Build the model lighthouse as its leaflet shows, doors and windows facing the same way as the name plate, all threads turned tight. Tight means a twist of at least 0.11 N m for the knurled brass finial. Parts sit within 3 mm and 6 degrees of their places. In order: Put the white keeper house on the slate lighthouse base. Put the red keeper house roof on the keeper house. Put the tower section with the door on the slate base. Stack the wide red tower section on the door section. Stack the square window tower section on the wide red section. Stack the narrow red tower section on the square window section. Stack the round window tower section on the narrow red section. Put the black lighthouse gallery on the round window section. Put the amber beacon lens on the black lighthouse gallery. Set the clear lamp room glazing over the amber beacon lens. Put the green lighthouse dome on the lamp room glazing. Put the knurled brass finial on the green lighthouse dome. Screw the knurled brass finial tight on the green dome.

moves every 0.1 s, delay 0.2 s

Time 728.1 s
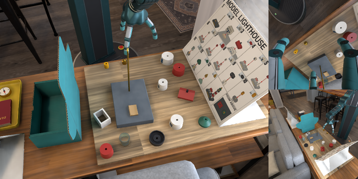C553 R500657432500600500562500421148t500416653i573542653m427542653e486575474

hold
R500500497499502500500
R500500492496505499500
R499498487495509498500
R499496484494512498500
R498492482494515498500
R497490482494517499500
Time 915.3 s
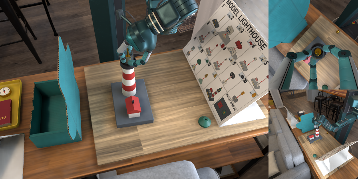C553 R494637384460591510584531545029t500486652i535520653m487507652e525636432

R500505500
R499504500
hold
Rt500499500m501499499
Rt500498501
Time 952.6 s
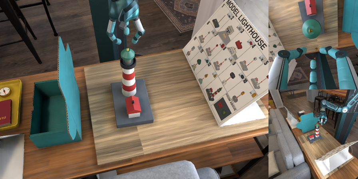C553 R493633406504600501413503549043t500470652i526515651m475515652e497594473

R494544531500505502500t500511496i486492494m514492494
R496545529500505502500t500501500i499499500m501500500
R497545527500505502500t500505499i495497499m505497499
R498543524500504502500t500495502i506503503m493504503
R498539519500503502500
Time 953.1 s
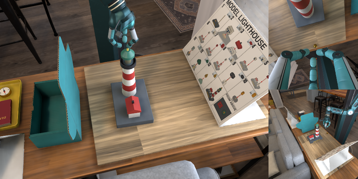C553 R489659425502600500418502557025t500478651i518510650m483510650e502603492

R499534514
R500528507500501501500i502501501
R500521502
R500511499
hold
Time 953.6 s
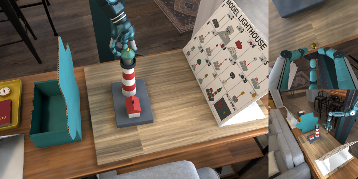C553 R488678433500600501421500561035t500474652i522513652m478513652e505604500

R500500500
hold
R500501501
R499508500
R498516500
R498519500
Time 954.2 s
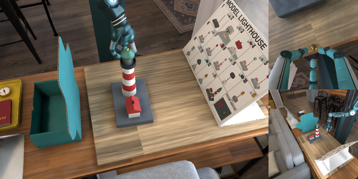C553 R488679433500600500421500561035t500474652i522513652m478513652e504604499

R499519500499500500500
R500515500
R501511500
R500507500
R500504500
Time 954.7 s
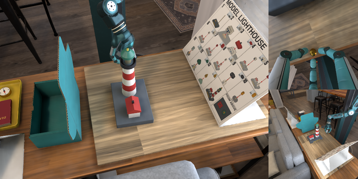C553 R488689433500600500421500561035t500474652i522513652m478513652e503603496

hold
hold
hold
Rt500504500i496498500m504498500
hold
Rt500504500i496497500
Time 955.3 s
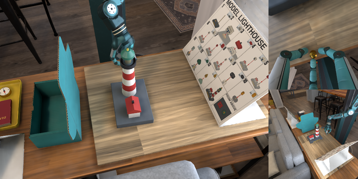C553 R488691432500600500421500561035t500474652i522513652m478513652e502603495

Rt500504500i496497500m504498500
Rt500504500i496497500m504498500
Rt500504500i495497500m504498500
Rt500504500i495497500m504498500
Rt500504500i499500500m502499500
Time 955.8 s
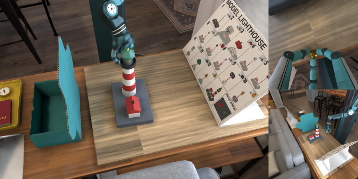C553 R488691432500600500421500561023t500480652i517510653m483510652e502603495

Rt500501499i497498498m503498498
Rt500504498i493496496m507496496
Rt500507496i488493493m511494494
Rt500508496
hold
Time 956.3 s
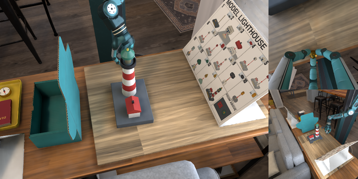C553 R488691433500600500421500561017t500483652i514508652m485509652e502603495

Ri490494495
hold
hold
R500489500
R500477500
R498468495500499499500
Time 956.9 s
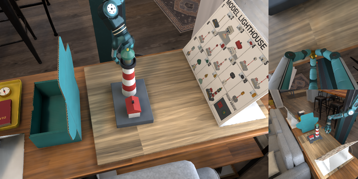C553 R488691433500600500421500561016t500484651i514508652m485508652e502603495

R496463489501498499500
R494458482501497499500
R494455479501496498500
R495454477501496498500
R497455476501495499500
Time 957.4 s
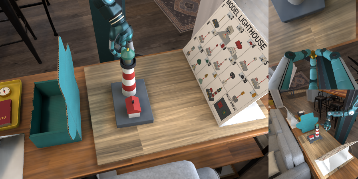C553 R486673428501600500419501558016t500484651i514508652m485508652e502603495

R500456475501494499500
R502456474501494499500
R504457473501494499500
R507458472501493500500
R508459471500493500500
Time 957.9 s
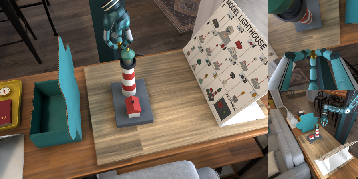C553 R485651416503600501414502551016t500484651i514508652m485508652e497598482

R510460470500494500500
R511464470499494501500
R511469470499495501500
R511475471499496501500
R509482474498497501500
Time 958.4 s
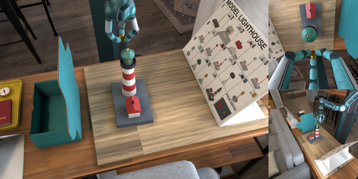C553 R490629401502600502409501541016t500484651i514508652m485508652e494588464

R506496483498498501500
R503508492
R501508498
hold
hold
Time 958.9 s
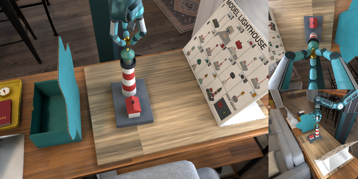C553 R494621388500600500406500535016t500484651i514508652m485508652e495581455

hold
hold
R500502500
R500504500
R500506500500500499500
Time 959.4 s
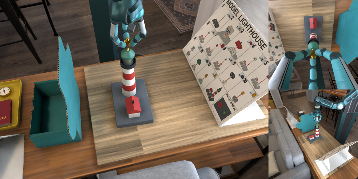C553 R494622388500600500406500535016t500484651i514508652m485508652e495581455

R500505500
R500505500
R500505500
R500505500
R500504500
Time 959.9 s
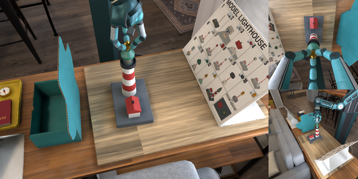C553 R494625388501600500406501535016t500484651i514508652m485508652e495581456

R500504500
R500505501
hold
hold
R501501500500504500500
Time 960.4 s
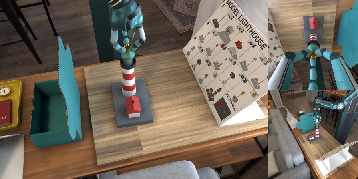C553 R494627388501600500406501535016t500484651i514508652m485508652e495582456

R501501500500507500500
R501501500500509501500
R501501500500509501500
hold
R501501500500502500500i490495495m511493494
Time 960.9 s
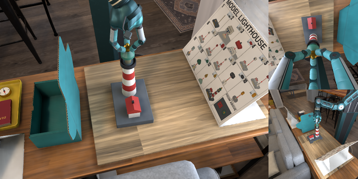C553 R494627388500600500410500545016t500484651i514508652m485508652e496583457

hold
hold
R501501500500519500500
R501501500501538500500
R501501500500545500500i490496496m510493495
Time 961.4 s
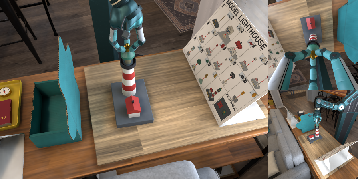C553 R494627388500600500414500550016t500484651i514508652m485508652e496584458

R501501500500546500500
R501501500500546500500
R501501500500543501500
R501501499499527501500
R501501499499510500500
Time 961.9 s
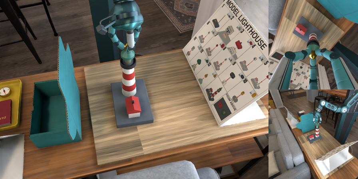C553 R494627388500600500479500598016t500484651i514508652m485508652e502590465

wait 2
R501502499t500505498i492497497m508495496
Rt500502499i497499499m503498499
R501503499t500499500i501500500m499500500
R501503499501496500500t500499500i501501500m499501500
R501503500501477500500t500498500i501501500m498501500
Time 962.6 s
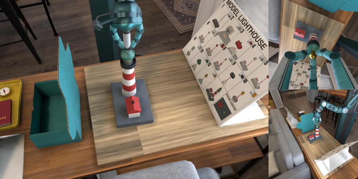C553 R494627388500600500495500600016t500484651i514508652m485508652e504592467

R500501500500458500500t500498500
R499500500500449500500i500500499
R499499500500446499500
R500499499499446499500t500501500
R500499499499446499500t500501500
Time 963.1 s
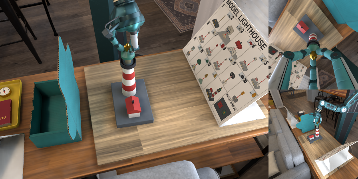C553 R494629388499600501454499589022t500481652i516509653m483510652e500589464

R500499499500446500500i501500500
R500499499500450500500t500499500i502501500
R500499500500469499500m499500500
R500499501501489499500t500498500
Rt500498501i501500501
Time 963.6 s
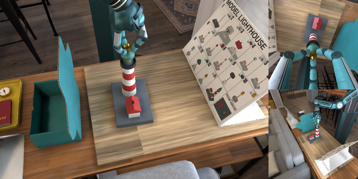C553 R494628388499600499400499500022t500481652i517510652m483510652e495576451

R500500500
hold
Rm499500500
Rt500503500i497498500m502499500
Rt500505500i495497500m504498500
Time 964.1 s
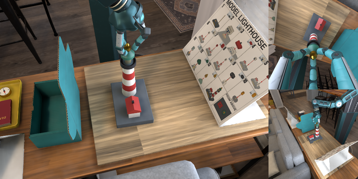C553 R494628388500600500401500490025t500479652i519511653m482510652e494574449

Rt500505500
R500500501499501500500t500505500i495497500m504498500
Rt500502499i497499499m502499499
R500500500500501500500t500504497i493496496m506497497
R500500500501504500500t500507496i489494494m510494495
